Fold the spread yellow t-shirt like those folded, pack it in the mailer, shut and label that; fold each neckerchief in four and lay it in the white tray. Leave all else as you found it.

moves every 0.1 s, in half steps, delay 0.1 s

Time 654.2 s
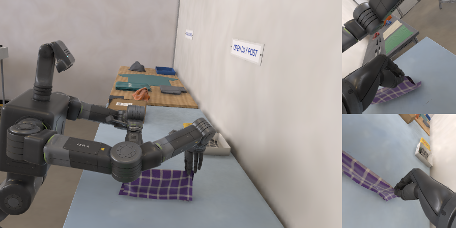C516 R526643531501600493491507599000t514540625i520551626m504549625r487547622l472549609e471608465 L467643525501600491490510599000t514463625i523452625m504450626r488453622l472451609e449626621

R494534542492500499500 L496536542488500499500
R494536540492500499500 L494536542488500499500
R494536540492500497500 L494536540488500499500
R494536540490500497500 L494536540488500499500
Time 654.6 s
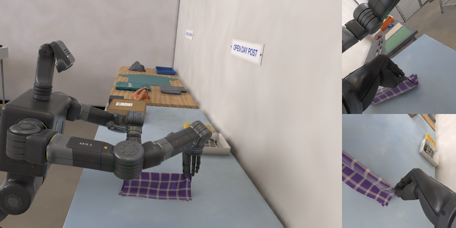C516 R525651539501599486490514599000t514540625i520551626m504549625r487547622l472549609e471610472 L466651533502598482491518598000t514463625i523452625m504450626r488453622l472451609e440634631

R496534540490500499500 L496536542488500499500
R496534542492500499500 L496536542490500499500
R494534542494500499500 L496536542492500499500
R494534540494500497500 L494536540492500501500
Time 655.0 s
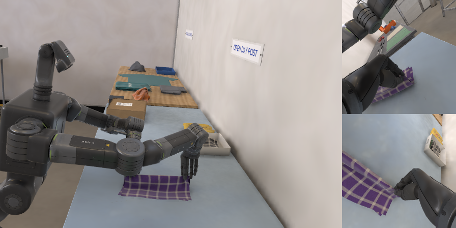C516 R525658547502598480491520598000t514540625i520551626m504549625r487547622l472549609e471611482 L466658541503597475491525596000t514463625i523452625m504450626r488453622l472451609e429639640

R494534540 L494534540494500499500e457508534
R494532538496500500500e493498554 L494532538496500500500e461504530
R495526530496500500500e493492550 L497526532496500500500e468502523
R498514522e495490536 L498518522
